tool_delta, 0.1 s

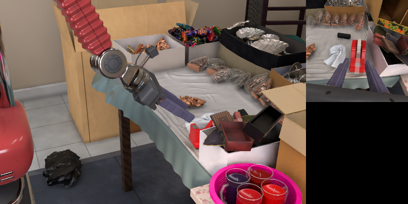R 87 498 958, 74 63 23, 22 9 -97, 47. Camera 610, 0 44 90, 100 1 0

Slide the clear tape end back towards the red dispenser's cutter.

R503502526501500499479
